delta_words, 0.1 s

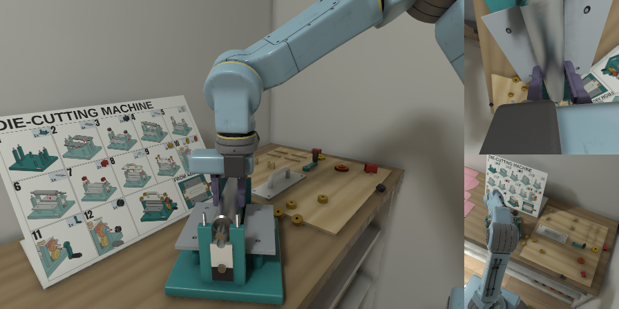R 4 220 411, 0 100 0, -99 0 12, 31. Base. Camera 336, -1 32 95, 100 3 0

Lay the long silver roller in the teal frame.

R right 1 down 1 near 1 tipaway 0 close 9 B500500500
